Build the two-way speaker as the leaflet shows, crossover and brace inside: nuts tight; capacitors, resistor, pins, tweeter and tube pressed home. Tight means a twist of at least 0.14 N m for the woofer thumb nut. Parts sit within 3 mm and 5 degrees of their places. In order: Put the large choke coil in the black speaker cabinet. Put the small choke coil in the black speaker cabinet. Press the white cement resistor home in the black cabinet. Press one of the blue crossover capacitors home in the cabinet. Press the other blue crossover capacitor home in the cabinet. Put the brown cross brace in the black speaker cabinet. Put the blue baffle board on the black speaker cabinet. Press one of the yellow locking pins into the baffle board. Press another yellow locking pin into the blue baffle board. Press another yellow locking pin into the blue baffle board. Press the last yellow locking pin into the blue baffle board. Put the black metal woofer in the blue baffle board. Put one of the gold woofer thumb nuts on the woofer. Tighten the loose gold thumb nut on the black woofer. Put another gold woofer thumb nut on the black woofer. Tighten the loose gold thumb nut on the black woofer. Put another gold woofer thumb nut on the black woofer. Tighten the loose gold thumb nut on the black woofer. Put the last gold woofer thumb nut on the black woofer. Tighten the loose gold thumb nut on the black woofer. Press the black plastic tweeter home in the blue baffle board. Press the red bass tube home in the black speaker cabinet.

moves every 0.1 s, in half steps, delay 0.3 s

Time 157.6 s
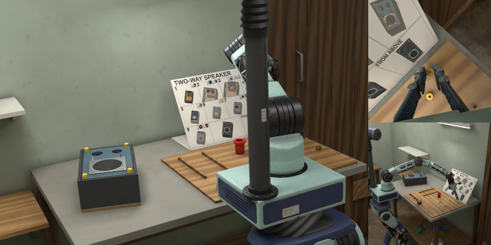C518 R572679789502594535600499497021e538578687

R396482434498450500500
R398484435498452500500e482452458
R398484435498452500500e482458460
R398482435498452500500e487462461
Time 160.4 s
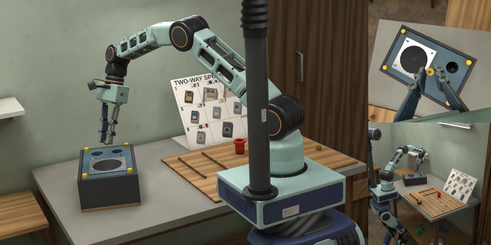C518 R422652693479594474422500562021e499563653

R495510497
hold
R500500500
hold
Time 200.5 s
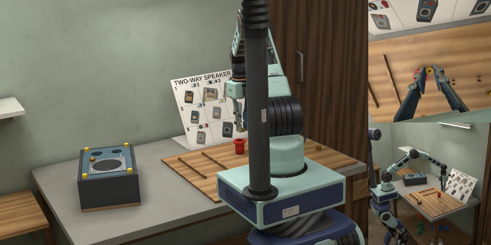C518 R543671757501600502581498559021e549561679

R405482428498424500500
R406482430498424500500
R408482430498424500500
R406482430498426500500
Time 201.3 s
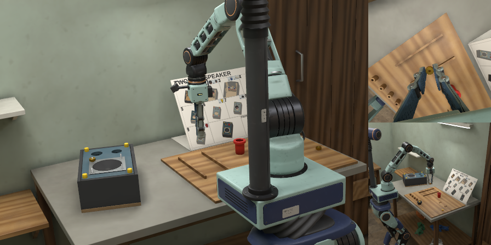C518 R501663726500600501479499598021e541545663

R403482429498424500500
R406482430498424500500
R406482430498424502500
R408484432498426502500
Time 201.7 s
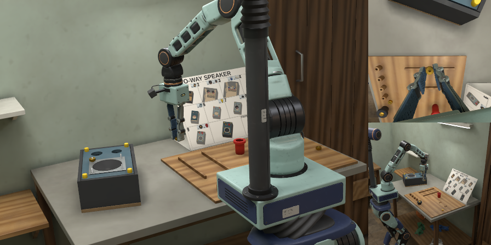C518 R481659711500600501430499571021e536543658

R406484430500424500500
R406482430500424500500
R405482428500424502500
R408482432498426502500
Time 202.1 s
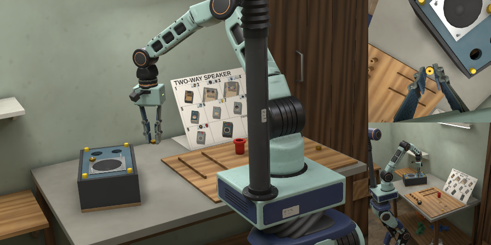C518 R458654694499600500401499514021e528545657

R406484430498426500500
R404486431500424500500
R408492432500426502500
R414500435500432502500
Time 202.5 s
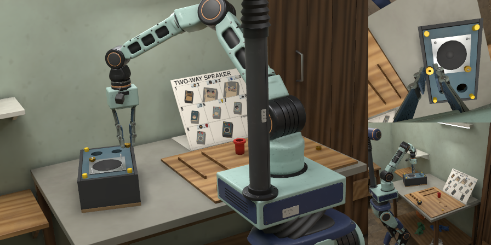C518 R440651681499600500406499465021e521549658

R430514447498444502500
R446524461498456502500
R469526478500476502500
R487524492500490502500
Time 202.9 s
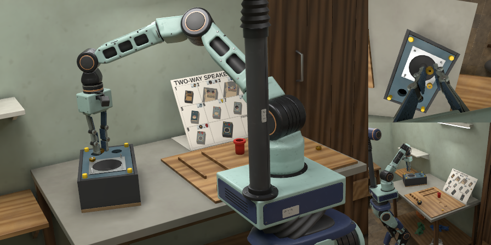C518 R420650666499600499437499422021e507558657

R498514498
R500504502
R500500500500500500500
hold
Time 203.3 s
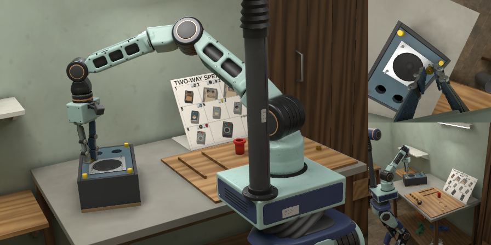C518 R415655662499600499451499413021e500564656

hold
R502510500
R502520500
R500526500502500502500
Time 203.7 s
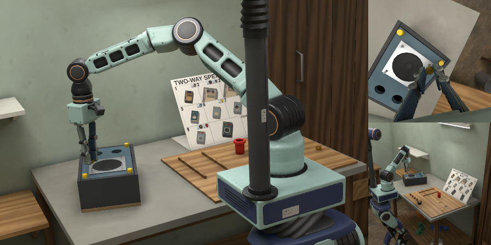C518 R414656662499600499451499413021e500564656

R498526500
R500522498
R500518500
R500510500
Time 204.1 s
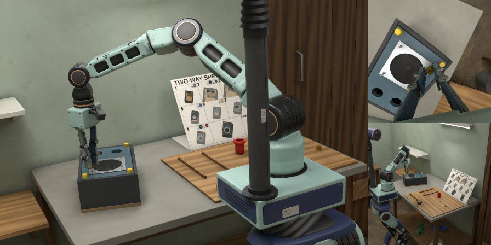C518 R415660662498600500451499413021e500565657

R500504500
hold
hold
R500502500498550498500
R498500500498600498500
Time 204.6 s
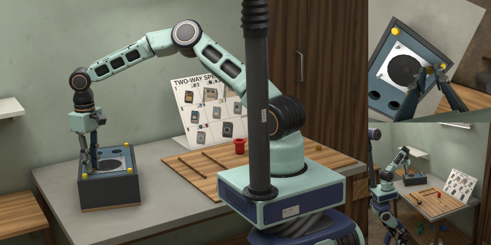C518 R415663662498600500451499413021e500566657

R498500500500620498500
R500500500500620500500
R500500500502620500500
R500500500502618500500
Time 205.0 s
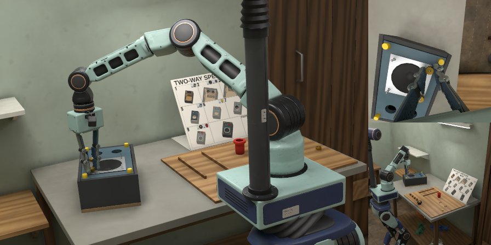C518 R415663662499600499417498445021e499565655

R500500502500618500500
R500500502500618498500
R500500502500620498500
R500500502502616500500
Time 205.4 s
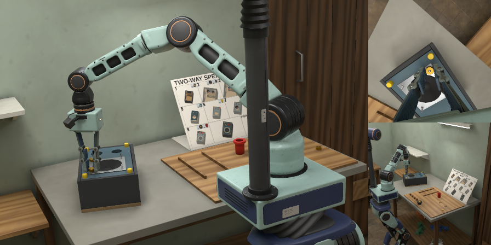C518 R415663662498600500405498530021e497561649

R500500502502620500500
R500500502500618500500
R500500502500620500500
R500500500500620500500
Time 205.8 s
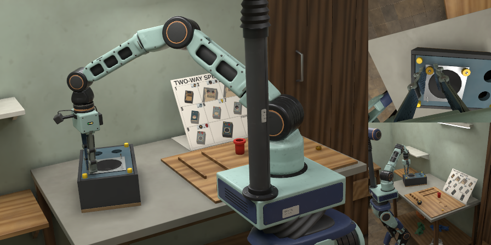C518 R414663662499600500464499593021e495560643

R502500500500618500500
R502500500500618500500
R502500500500616500500
R502500500500620500500
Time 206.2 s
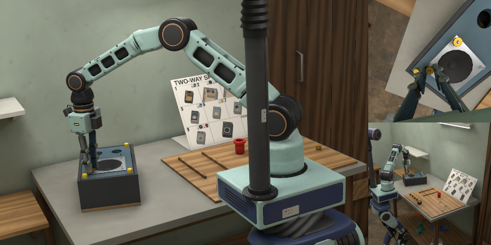C518 R415663662499600501551500586021e493559637

R500500500500618500500
R500500500500618500500
R500498500500620500500
R500498500500618500500
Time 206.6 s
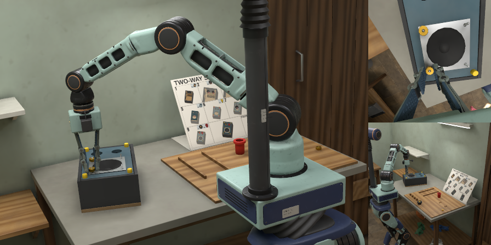C518 R415663663500600501599500515021e490559631

R500498500500616500500
R500498500500620500500
R500498500500618500500
R500498500502616500500
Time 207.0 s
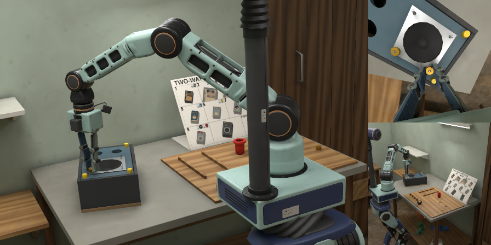C518 R415663663500600500574500432021e488559625

R500498500502608500500
R500498500500590500500
R500498500500554500500
hold
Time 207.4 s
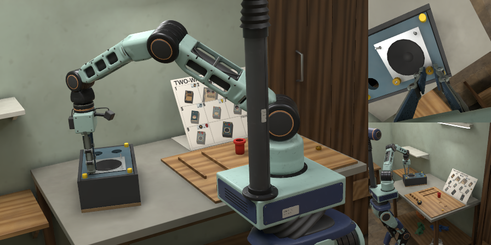C518 R415663663500600500495500400021e486561620

hold
hold
R500498500500500500510
R500498500500500500505
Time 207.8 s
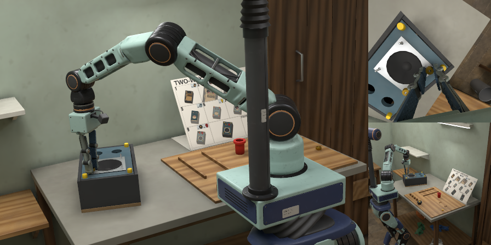C518 R415663663500600500463500407021e484562617

hold
hold
R500500500500474500500
R500496500500428500500
R500492500500394500500
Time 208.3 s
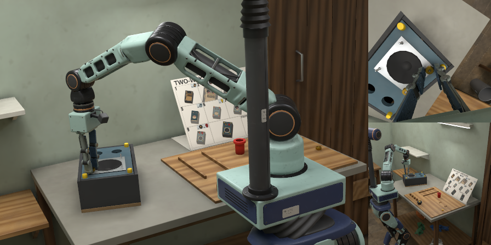C518 R415663663500600500463500407026e484562617

R500494500500382500500
R500498500500382500500
R500500500500382500500
R500498500500382500500
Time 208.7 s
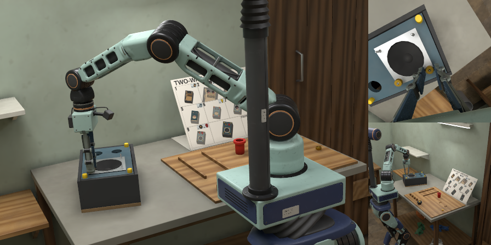C518 R415662663500600500509500400026e486560620

R498498500500380500500
R498500500500382500500
R500502500500382500500
R500500500498384500500
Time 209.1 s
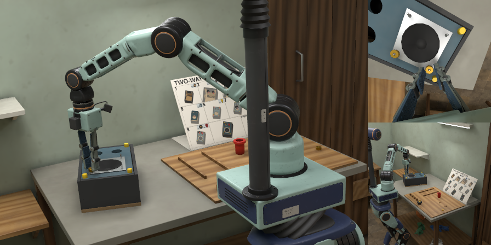C518 R415662662500600501582500443026e488559625

R500500500498382500500
R500500500500382500500
R500500500500380500500
R500500500500380500500
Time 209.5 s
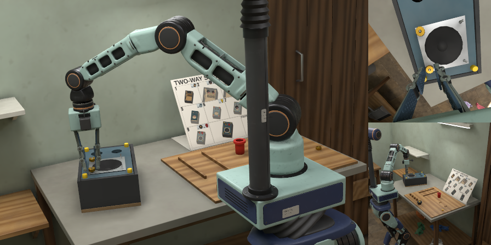C518 R415661662500600501596500529026e491558631

R500502500500384500500
R500500500500384500500
R500500500500384500500
R500500500500382500500
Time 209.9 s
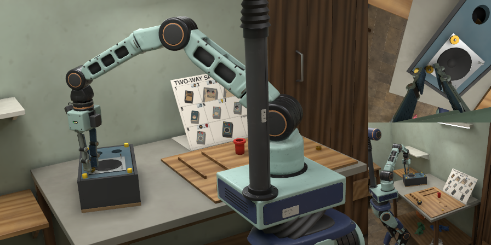C518 R414661662499600500527500596026e494559639

R500500500500382500500
R500500500500384500500
R502500500500384500500
R502500500500382500500
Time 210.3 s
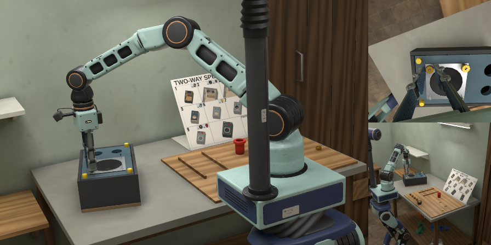C518 R414661662499600500443499582026e496560645

R500500500500384500500
R500502500500384500500
R500502500500382500500
R500504500500402500500
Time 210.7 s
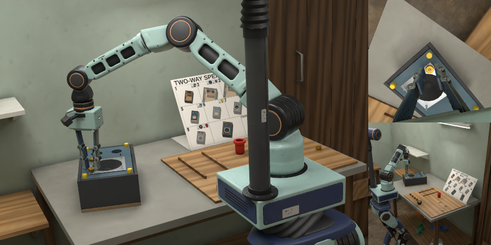C518 R415661662499600500402499519026e497562649

R500508500500434500500
R500506500500466500484
R500502500500486500500
hold
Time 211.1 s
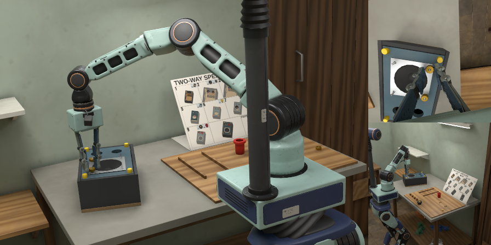C518 R415662662499600500420499440026e498565654

hold
hold
hold
hold
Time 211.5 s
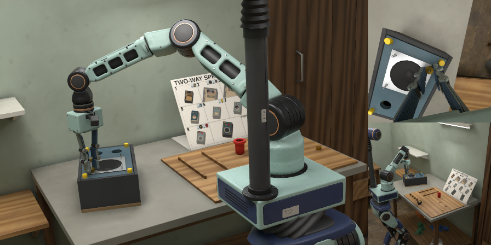C518 R414662662499600500431499428020e499566655

hold
R500502500500550500500
R500502500500600500500
R500502500500616500500
R500502500500618500500
R500502500500616500500
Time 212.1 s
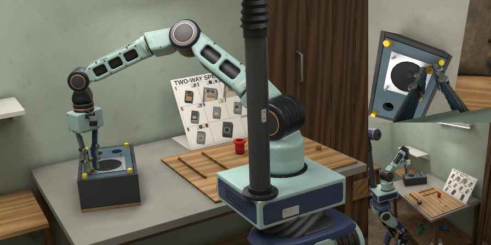C518 R414662662499600500420499439019e498565654

R500502500500618500500
R500502500500618500500
R500502500500618500500
R500502500500618500500
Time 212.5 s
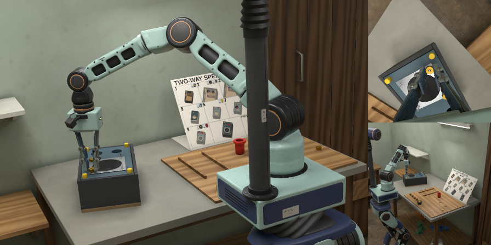C518 R414663662499600500403499522019e497562649

R500502500500616500500
R500502500500618500500
R500502500500616500500
R500502500500620498500
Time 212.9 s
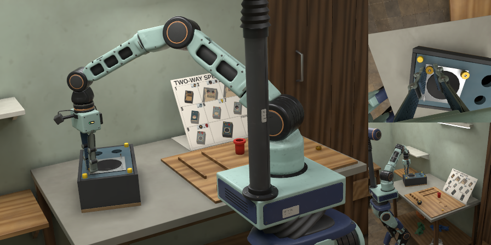C518 R415663662499600500455499589019e495560643

R500502500500618498500
R500502500500616500500
R500502500500616500500
R500502500500620500500
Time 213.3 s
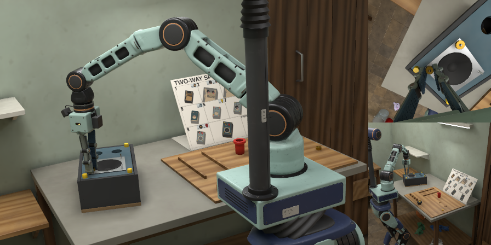C518 R415663662499600500542500591019e492559637

R500502500500618500500
R500502500500620500500
R500502500500616498500
R500502500500616498500
